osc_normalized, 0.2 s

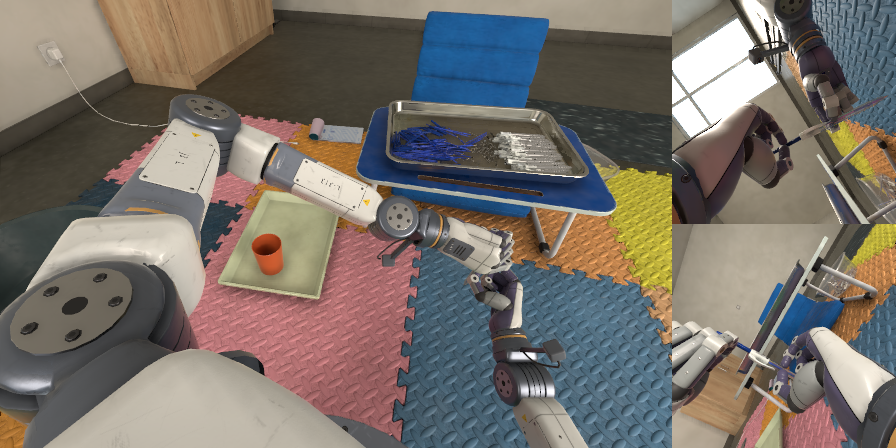R 590 103 213, 15 97 21, 99 -16 3, 0, tips 19 36 106, 20 54 108, 6 45 62, -10 43 56, -22 42 51. L 591 84 298, 94 -25 -23, 29 95 11, 0, tips 17 -38 106, 19 -53 108, 6 -45 64, -10 -42 57, -22 -41 52. Base. Head 42 46. Camera 110 54 735, 51 47 -72, 67 -74 0

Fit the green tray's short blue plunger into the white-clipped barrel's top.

[0.000, 0.000, 0.000, 0.000, 0.000, 0.000, 1.00, 0.000, 0.000, 0.000, 0.000, 0.000, 0.000, 0.000, 0.000, 0.000, 0.000, 0.000, 0.000, 0.000, 0.000, 0.000, -0.001, -0.001, -0.022, 0.000, 0.000, 0.000, 1.00, 0.000, 0.000, 0.000, 0.000, 0.000, 0.000, 0.000, 0.000, 0.000, 0.000, 0.000, 0.000, 0.000, 0.000, 0.000, 0.000, 0.000, 0.000, 0.000, 0.000]
